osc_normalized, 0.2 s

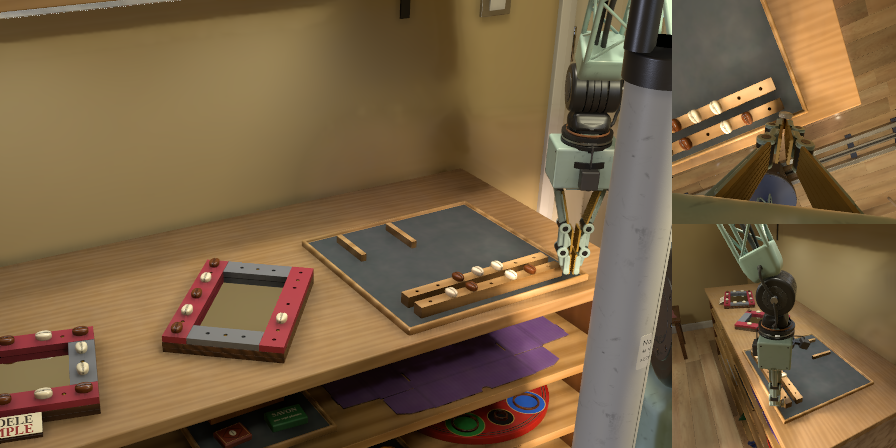R 694 -426 840, 0 0 -100, -49 -87 0, 4. Camera -496 745 1681, 79 -44 -43, -48 -88 1

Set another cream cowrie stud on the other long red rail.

[0.068, 0.134, 0.114, -0.015, -0.024, -0.109, 1.00]
